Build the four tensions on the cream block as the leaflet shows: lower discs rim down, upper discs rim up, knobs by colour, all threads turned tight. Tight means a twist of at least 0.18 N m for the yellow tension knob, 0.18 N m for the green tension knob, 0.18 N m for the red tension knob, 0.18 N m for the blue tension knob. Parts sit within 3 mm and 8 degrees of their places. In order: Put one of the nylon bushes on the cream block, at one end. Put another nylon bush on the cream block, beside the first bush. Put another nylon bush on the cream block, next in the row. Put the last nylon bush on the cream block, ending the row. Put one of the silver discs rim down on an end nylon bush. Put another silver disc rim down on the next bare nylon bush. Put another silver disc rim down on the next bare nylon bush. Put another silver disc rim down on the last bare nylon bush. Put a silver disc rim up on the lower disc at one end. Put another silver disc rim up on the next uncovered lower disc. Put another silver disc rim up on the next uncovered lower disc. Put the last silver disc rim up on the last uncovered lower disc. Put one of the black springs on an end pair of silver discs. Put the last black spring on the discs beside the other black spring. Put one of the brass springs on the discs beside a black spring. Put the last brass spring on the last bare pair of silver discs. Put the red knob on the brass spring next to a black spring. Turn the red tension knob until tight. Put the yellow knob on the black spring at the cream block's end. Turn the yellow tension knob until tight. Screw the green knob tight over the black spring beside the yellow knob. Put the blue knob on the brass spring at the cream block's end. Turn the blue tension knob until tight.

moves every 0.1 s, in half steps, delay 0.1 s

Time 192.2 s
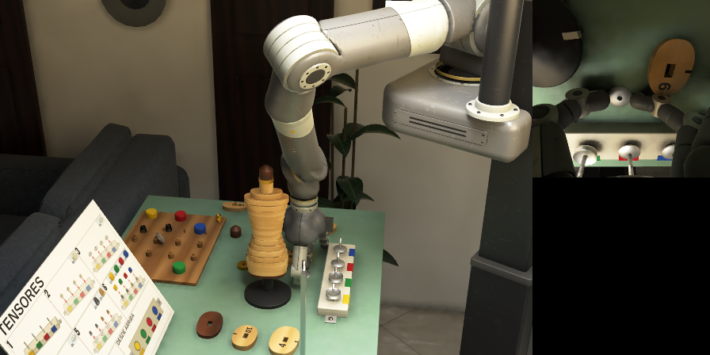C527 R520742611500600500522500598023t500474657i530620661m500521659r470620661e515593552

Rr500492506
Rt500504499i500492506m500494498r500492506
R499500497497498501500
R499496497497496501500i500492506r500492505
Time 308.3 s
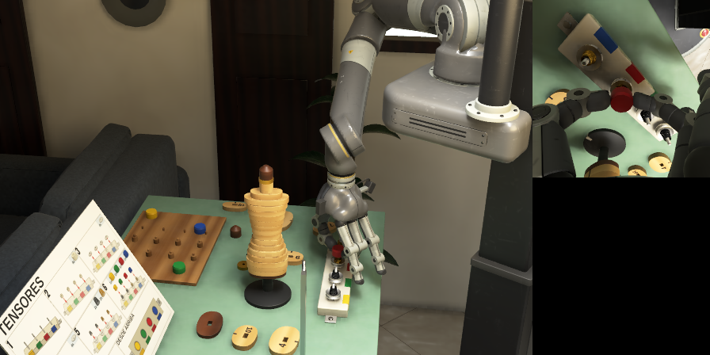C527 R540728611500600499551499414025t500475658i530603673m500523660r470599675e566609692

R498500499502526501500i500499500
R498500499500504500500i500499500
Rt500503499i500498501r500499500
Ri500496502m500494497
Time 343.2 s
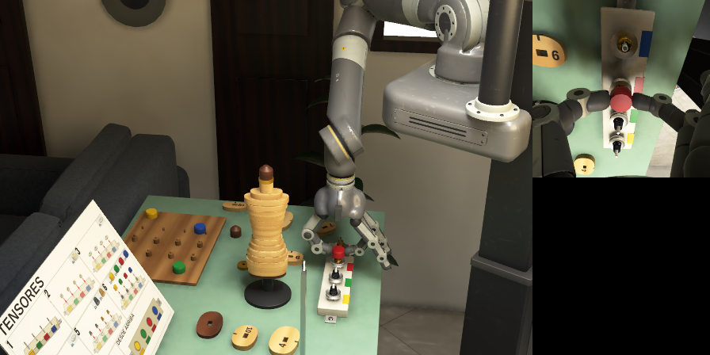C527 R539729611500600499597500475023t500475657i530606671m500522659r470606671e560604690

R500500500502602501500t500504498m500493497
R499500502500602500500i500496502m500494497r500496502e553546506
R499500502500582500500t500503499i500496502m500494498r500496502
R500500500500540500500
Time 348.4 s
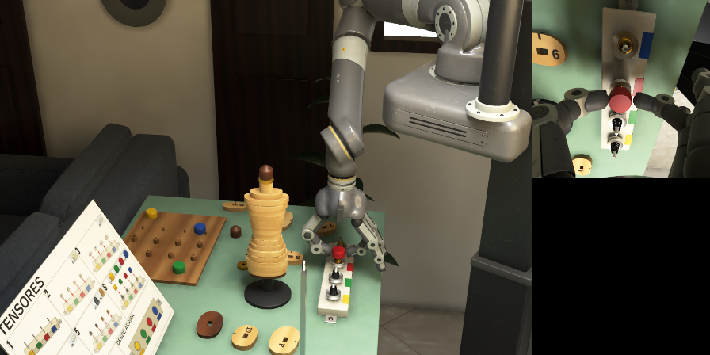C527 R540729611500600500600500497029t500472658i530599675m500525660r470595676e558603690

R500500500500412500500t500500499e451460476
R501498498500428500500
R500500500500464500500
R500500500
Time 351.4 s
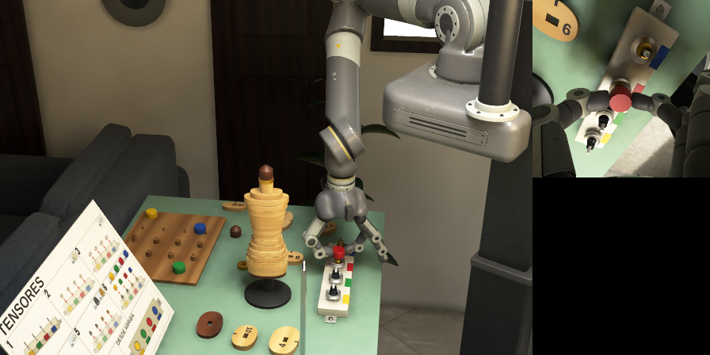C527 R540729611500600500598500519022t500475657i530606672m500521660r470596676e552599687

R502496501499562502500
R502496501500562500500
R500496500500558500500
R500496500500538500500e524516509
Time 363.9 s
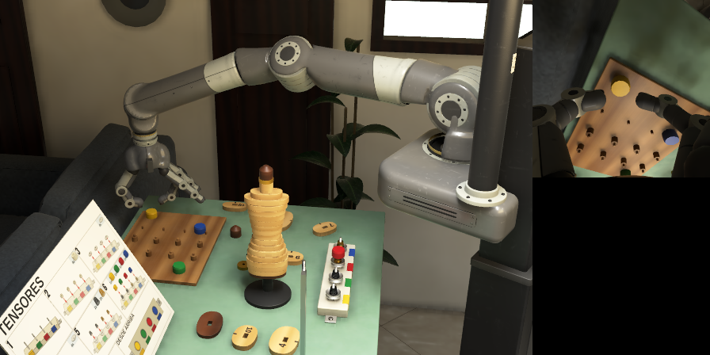C527 R424731675500600500596500527036t500469658i530624657m500528660r470624657e516631654

R502516501
R499530502
R499538502501500498500
R500536500e503546499
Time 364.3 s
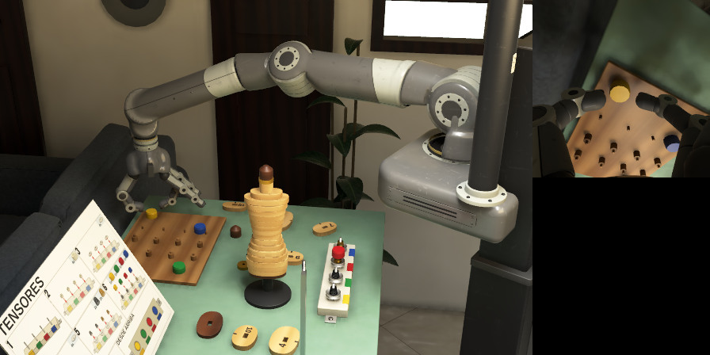C527 R424735675500600500596500527036t500469658i530624657m500528660r470624657e516634653

R498520499e505528508
R499506502e505508504
Re502498501
hold
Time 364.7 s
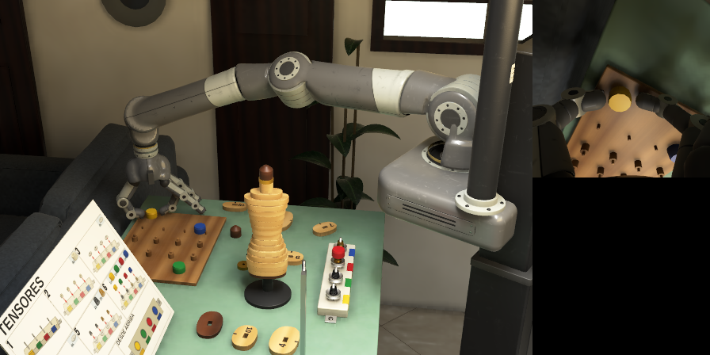C527 R424739675500600500596500527036t500469658i530624657m500528660r470624657e516640653

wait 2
Rt500505500m500495500
hold
Rt500505500m500495500
Rt500504500m500495500
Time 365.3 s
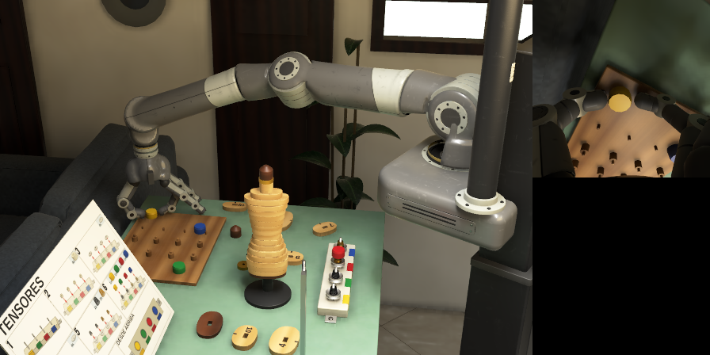C527 R424739675500600500596500527030t500472658i530624657m500525660r470624657e516640653

Rt500498500m500499500
Rt500499499i500499501m500497498r500499501
Rt500501498i500493506m500494497r500493506
Rm500495497
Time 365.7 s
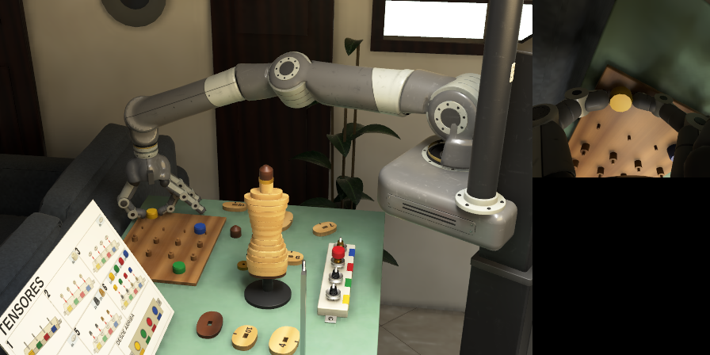C527 R424739675500600500596500527028t500472658i530624657m500523660r470624657e516640653

Rt500504498i500492506m500495498r500492506
Rt500504499i500492506m500495499r500492506
Ri500492506r500492506
Ri500492505r500492506
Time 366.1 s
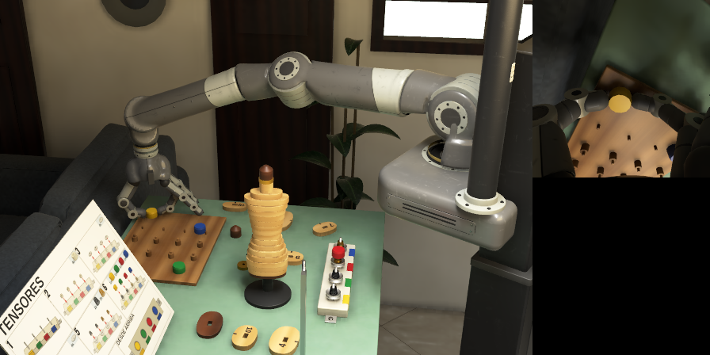C527 R425739675501600500596499527025t500473657i530616664m500522659r470617663e516640653

Rt500504499i500492505r500492505
R498500499i500492505r500492505
R498492499i500492505r500492505
R498480499i500492505m500494498r500492505e503470510
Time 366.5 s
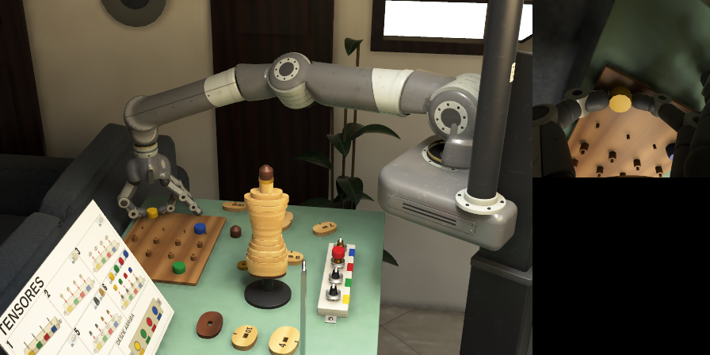C527 R425739675501600500596499527025t500473658i530606670m500522660r470614666e516641653

R500470500i500493504r500492505e505462508
R501468503r500492505e502466505
R500474500i500498501r500492505e501472504
R500474500i500499500r500491504e502472501
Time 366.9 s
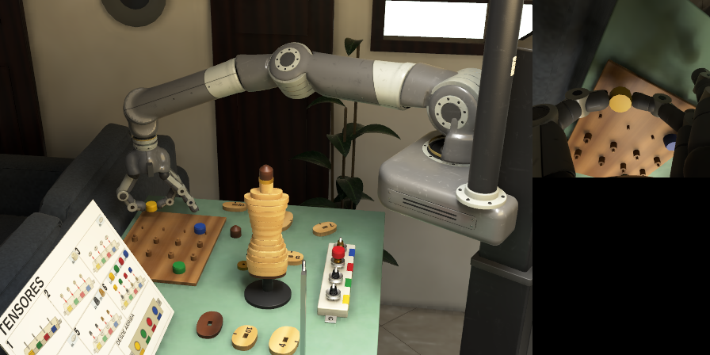C527 R425733675500600500596500527025t500474658i530598675m500522660r470604671e516634654

R500472500e500470500
R499470502e500470500
R500472500i500498501r500498501e500472500
R500470500500500500500e501472503
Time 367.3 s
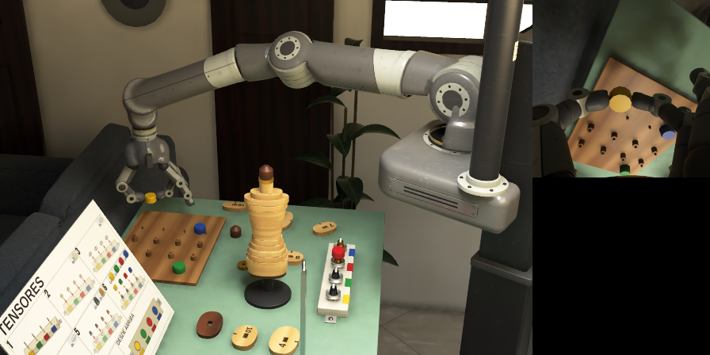C527 R425727675500600500596500527025t500474658i530597676m500522660r470595675e516628654

R500470500e501472503
R500472500e502472501
R500474500e500472500
R500474500e500472500
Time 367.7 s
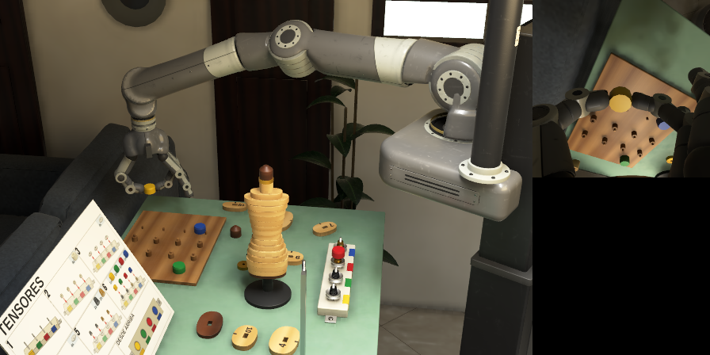C527 R424720675500600500596500527025t500474658i530595677m500522660r470594676e516622654

R500472500e500472500
R500472500e500472500
R500472500e500472500
R500472500e500472500
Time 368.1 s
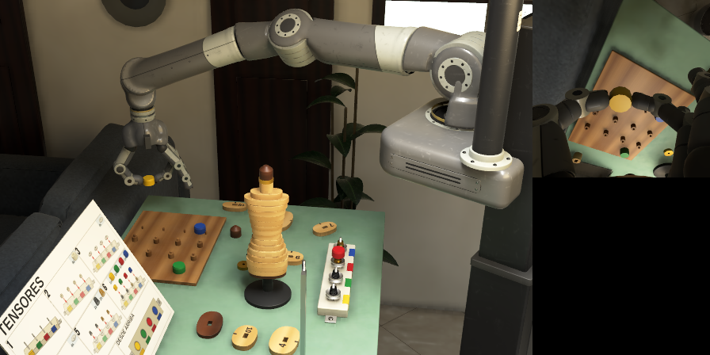C527 R424714675500600500596500527025t500474658i530595677m500522660r470594676e516616654

R500472500e500472500
R500474500e500472500
R500474500e500472500
R500472500e500472500
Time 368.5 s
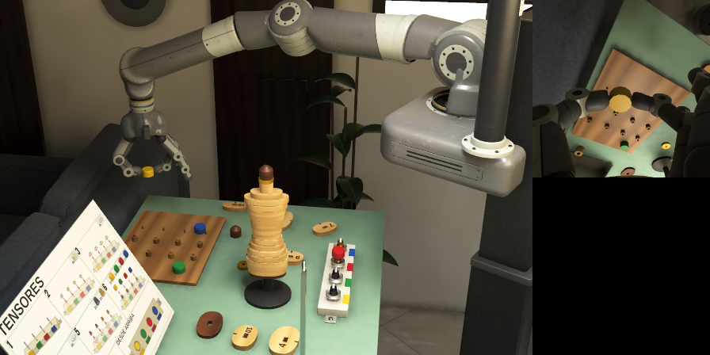C527 R424708675500600500596500527025t500474658i530595677m500522660r470594676e516609654

R502470501e500470500
R502468501e500466500
R500462500e500462500
R500464500e501466503
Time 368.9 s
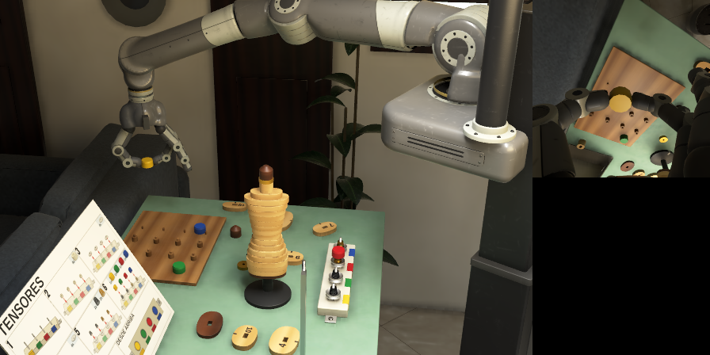C527 R425702675500600500596500527025t500474658i530595677m500522660r470594676e516603654

R500468500e500472500
R500478500e501476498
R500488500e499486497
hold
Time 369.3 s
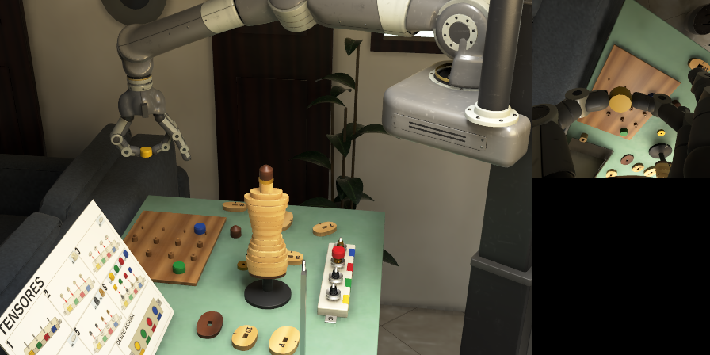C527 R424695675500600500596500527025t500474658i530595677m500522660r470594676e516596654

hold
hold
hold
R515502493500504500500
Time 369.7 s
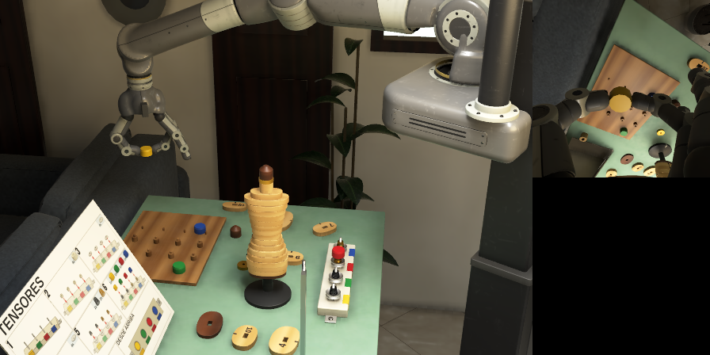C527 R425695675500600500596500527025t500474658i530595677m500522660r470594676e516596653

R533504486499508502500e532462548
R550504480499516502500e540448555
R561506473500522500500e539444546
R570510466500528500500
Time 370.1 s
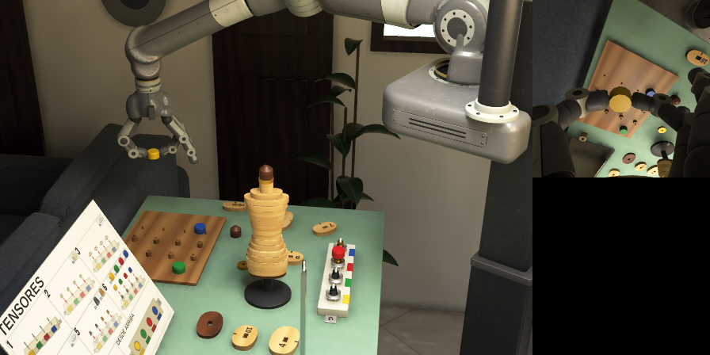C527 R431696672499600500598500520025t500474658i530595677m500522660r470594676e522588661

R577512462498532499500
R581510465498536499500
R579512465498536499500
R577512464499536497500
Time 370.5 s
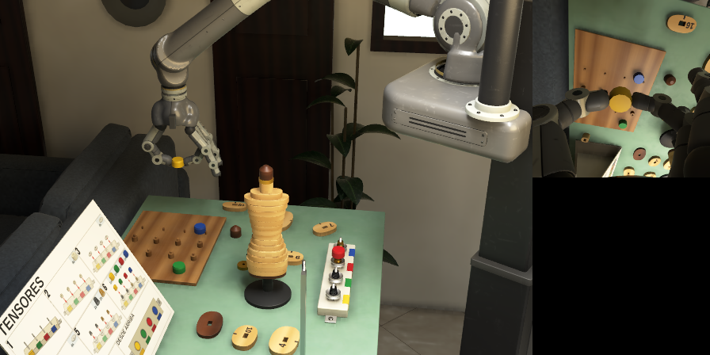C527 R447698665499600501600501496025t500474658i530595677m500522660r470594676e530574668

R577512462499536497500
R582512461499534497500
R586512461499534497500
R590512458498534499500
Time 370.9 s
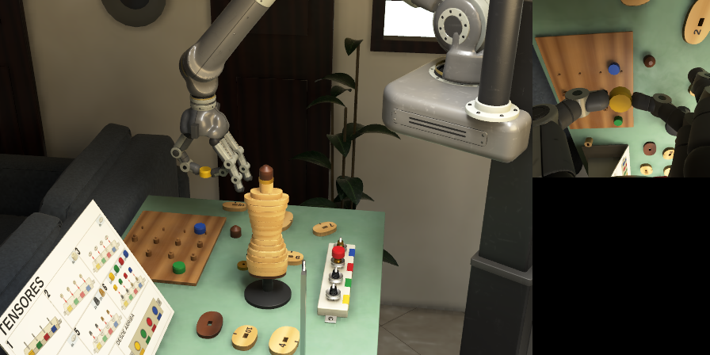C527 R465701656499600500595501468025t500474658i530595677m500522660r470594676e534561667

R592514457498532499500
R593514455501526498500
R592514452501520498500
R590516450499514497500
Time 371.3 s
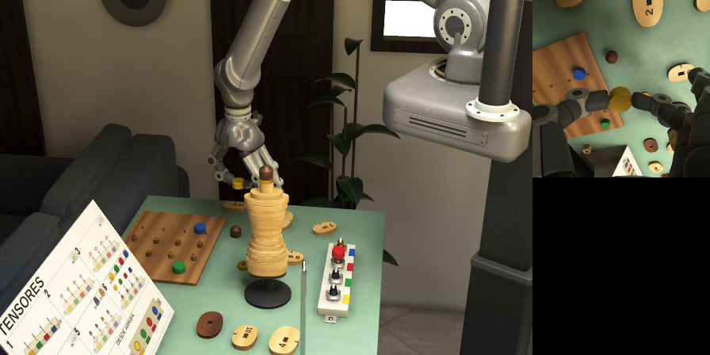C527 R485704647499600500584501446025t500474658i530595677m500522660r470594676e534550660

R588516451499508497500e466470428
R572512460501504498500e461476418
R549508469e466486428
R539508474e469494432
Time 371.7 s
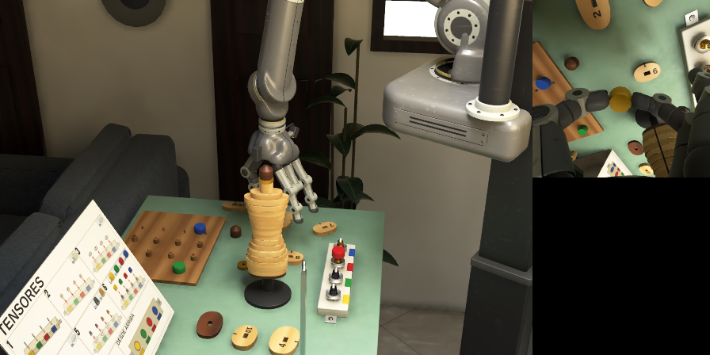C527 R504707637499600500580501440025t500474658i530595677m500522660r470594676e527542644

R538508477e464496417
R538508477e462502399
R541508470e462510386
R544510465500500500500e467516386
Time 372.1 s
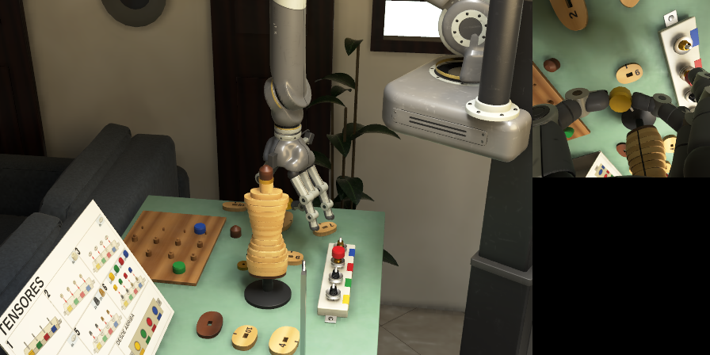C527 R512709631500600500580500440025t500474658i530595677m500522660r470594676e520541626

R545510463e475520404
R550514454e478526407
R556516439e481534389
R556518422e489538377
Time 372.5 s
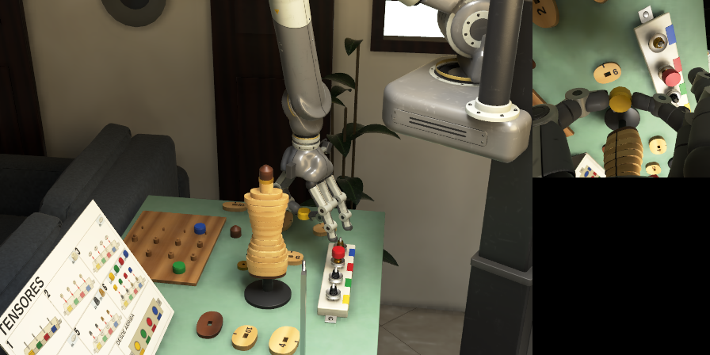C527 R522712622500600499580500440025t500474658i530595677m500522660r470594676e514546603

R547520411e500538377
R536522405e512532385
R524524403e520528399
R514526403
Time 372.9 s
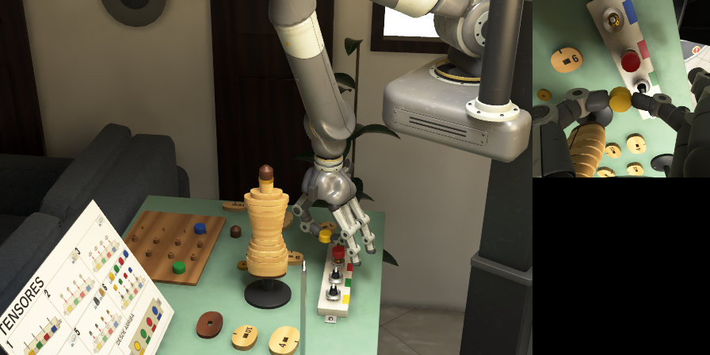C527 R533716603500600500580500440025t500474658i530595677m500522660r470594676e513554577

R505526408e531520407
R500526423e532522416
R499526449e521522442
R498522471e509520469
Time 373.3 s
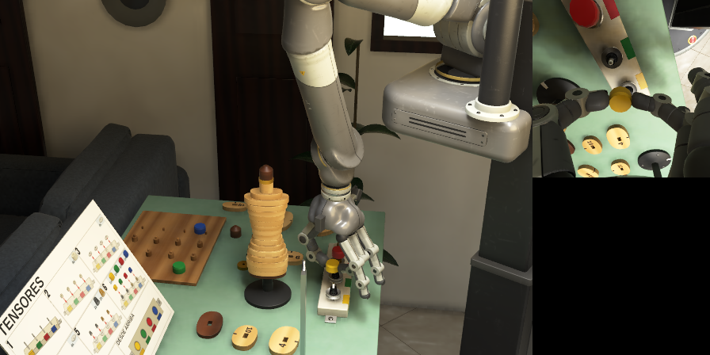C527 R534722584500600500580500440025t500474658i530595677m500522660r470594676e520559556

R500510489e504512489
Rt500503499m500494496e500502500
hold
R500500500
